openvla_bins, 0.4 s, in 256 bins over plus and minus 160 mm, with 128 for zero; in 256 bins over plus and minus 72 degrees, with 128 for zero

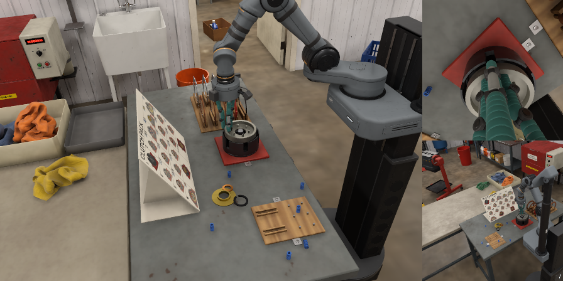R 64 -57 1348, 6 79 60, -20 -58 79, 17. Base. Camera 1753, -6 -80 -60

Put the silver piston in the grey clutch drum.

129 129 129 126 132 123 18 128 128 128
